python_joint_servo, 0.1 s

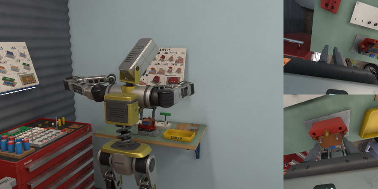R joints 92 13 -96 100 -73 86 -97, 323 14 104, -28 -1 -96, 5 -100 0, 76. L joints 117 78 -102 141 -83 91 -114, 300 263 182, 14 1 -99, 4 -100 0, 17. Torso joints 473. Base. Camera -1371 -723 651, 89 41 -20, 41 -91 -1
right.servo_j([1.600, 0.222, -1.673, 1.739, -1.277, 1.505, -1.694])
right.gripper.move(0.076)
left.servo_j([2.043, 1.356, -1.783, 2.464, -1.444, 1.595, -1.997])
left.gripper.move(0.017)
torso.move(0.473)
base.move(0.000, 0.000, 0.000)

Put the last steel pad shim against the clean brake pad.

right.servo_j([1.641, 0.266, -1.643, 1.767, -1.251, 1.546, -1.714])
left.servo_j([2.043, 1.354, -1.782, 2.464, -1.444, 1.595, -1.995])
